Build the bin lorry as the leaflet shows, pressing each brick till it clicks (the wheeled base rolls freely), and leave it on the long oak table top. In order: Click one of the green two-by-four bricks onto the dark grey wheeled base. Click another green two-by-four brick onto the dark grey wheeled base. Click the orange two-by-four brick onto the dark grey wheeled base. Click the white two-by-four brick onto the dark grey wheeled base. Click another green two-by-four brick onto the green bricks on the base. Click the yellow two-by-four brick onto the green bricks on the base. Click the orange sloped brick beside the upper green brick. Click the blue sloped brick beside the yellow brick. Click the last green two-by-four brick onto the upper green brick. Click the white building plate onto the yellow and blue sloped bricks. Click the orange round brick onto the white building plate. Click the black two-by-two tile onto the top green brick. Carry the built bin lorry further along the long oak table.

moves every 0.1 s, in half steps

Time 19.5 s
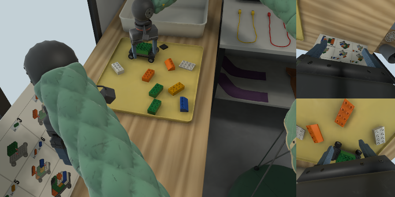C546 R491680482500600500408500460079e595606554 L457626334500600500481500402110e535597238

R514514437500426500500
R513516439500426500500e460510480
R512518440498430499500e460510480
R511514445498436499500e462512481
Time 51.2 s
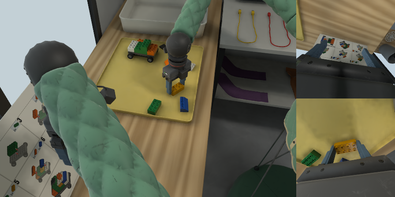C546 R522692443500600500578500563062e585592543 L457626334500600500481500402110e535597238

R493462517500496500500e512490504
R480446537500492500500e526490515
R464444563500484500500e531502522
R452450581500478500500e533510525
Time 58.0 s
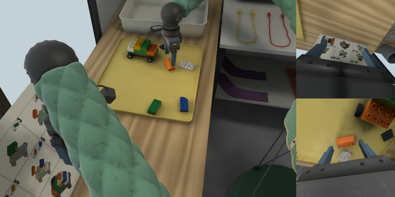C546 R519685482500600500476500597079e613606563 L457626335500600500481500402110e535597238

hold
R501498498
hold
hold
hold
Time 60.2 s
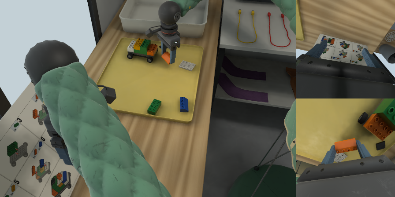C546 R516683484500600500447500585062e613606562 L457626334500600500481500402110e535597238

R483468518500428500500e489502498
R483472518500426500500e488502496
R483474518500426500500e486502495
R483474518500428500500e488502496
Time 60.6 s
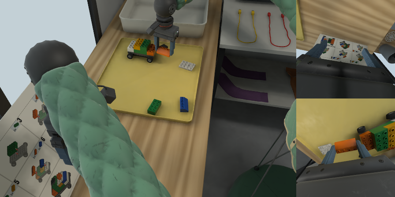C546 R512677487500600500411500547062e613606562 L457626335500600500481500402110e535597238

R483476518500428500500e486500495
R483478518500426500500e485506497
R484480516502426501500e485506497
R484482516502428501500e483506496
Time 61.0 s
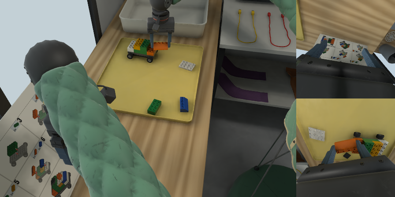C546 R508673491500600500400500494062e612606562 L457626335500600500481500402110e535597238

R484486516500428500500e486502495
R483486518500428500500
R483486518500428500500
R484490516500428500500
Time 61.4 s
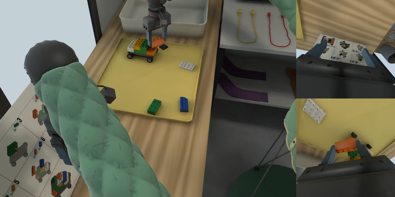C546 R504670495500600500417500444062e611607562 L457626335500600500481500402110e535597238

R484494516500430500500e482506495
R484498516500432500500e480504494
R485502514500438500500e482506495
R490506510500450500500
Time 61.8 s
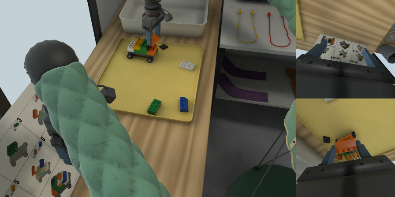C546 R500670499500600500454500411062e610609562 L457626335500600500481500402110e535597238

R494506505500468500500
R498502503502484501500
hold
R503496499500500500500
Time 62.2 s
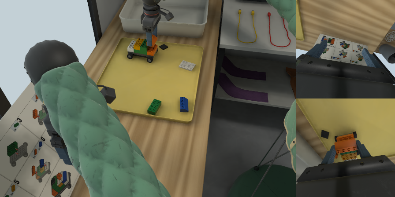C546 R499671500500600500468500405062e609610562 L457626335500600500481500402110e535597238

hold
hold
R501498498
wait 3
R503506499
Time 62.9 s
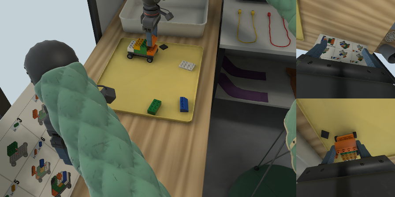C546 R499671500500600500468500405062e609610562 L457626335500600500481500402110e535597238

R502516501
R502524501
R500524500500498500500
R498516499
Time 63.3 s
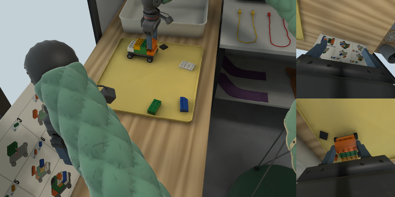C546 R499676500500600500468500405062e609612562 L457626335500600500481500402110e535597238

R499510497
R501506498
R503502499
R503500502
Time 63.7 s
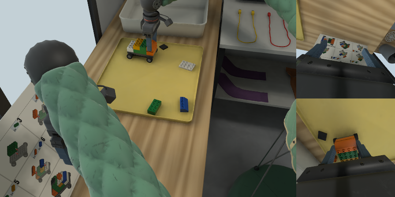C546 R499678500500600500469500405062e608613562 L457626335500600500481500402110e535597238

R503502502
R503506502
R503512502
R502520501e486502495
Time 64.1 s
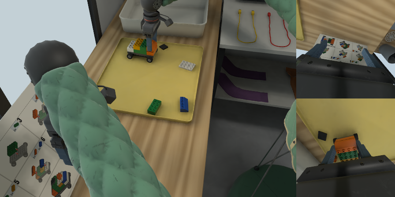C546 R499678500500600500469500405062e609613563 L457626334500600500481500402110e535597238

R502526501
R503524502
R503522502
hold
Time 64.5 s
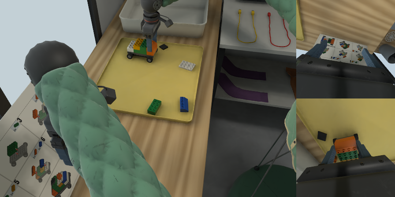C546 R499679500500600500469500405062e608612562 L457626334500600500481500402110e534597238

hold
hold
hold
hold
hold
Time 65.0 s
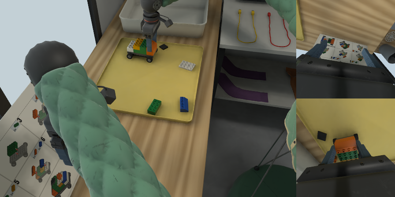C546 R499679500500600500469500405062e608612562 L457626334500600500481500402110e534597238

R503510502500500500506
R503498502500500500513
R503496502
R503486499500500500504
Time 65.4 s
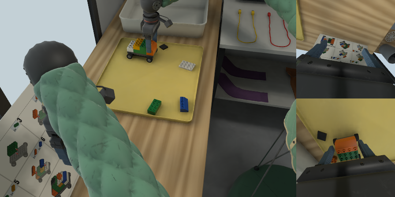C546 R498680500500600500469500405075e609613563 L457627335500600500481500402110e535597238

R504466498
R506448492
R516458460500498500500e487480491
R529482426500494500500e474480485
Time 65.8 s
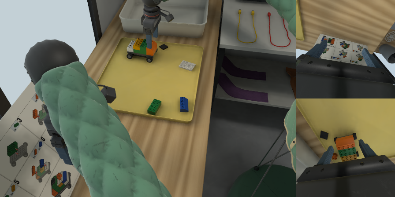C546 R499673499500600500469500405079e609610562 L457626335500600500481500402110e535597238

R535498407500492500500
R536504406500490500500
R536508406500490500500
R537510404500492500500e456492479
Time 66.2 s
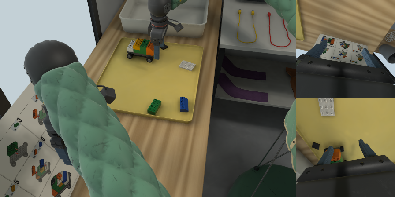C546 R507673478500600500476500403079e603608559 L457626334500600500481500402110e535597238

R536510406500492500500e452486474
R536510406498490499500e449488472
R536512406498492499500e446492470
R536514408500492500500e442492465
